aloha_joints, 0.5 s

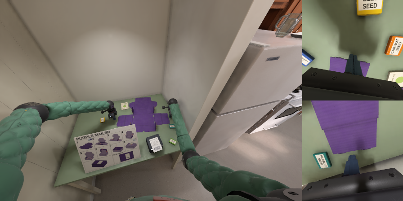R joints 25 4 -2 72 4 -97 89, 843 -272 40, 0 0 -100, 100 3 0, 0. L joints 72 37 -112 69 87 -54 -58, 859 335 38, -1 -1 -100, 100 -6 -1, 0. Torso joints 928. Base. Head -5 41. Camera 151 -3 914, 74 -6 -67, -8 -100 0
[1.259, 0.643, -1.951, 1.198, 1.526, -0.950, -1.008, 0.00, 0.441, 0.064, -0.031, 1.265, 0.071, -1.698, 1.547, 0.00, 0.928, 0.000, 0.000, 0.000, -0.079, 0.720]

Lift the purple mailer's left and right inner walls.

[1.243, 0.612, -1.970, 1.168, 1.528, -0.928, -1.043, 0.05, 0.450, 0.093, -0.062, 1.209, 0.115, -1.642, 1.399, 0.00, 0.928, 0.000, 0.000, 0.000, -0.079, 0.720]
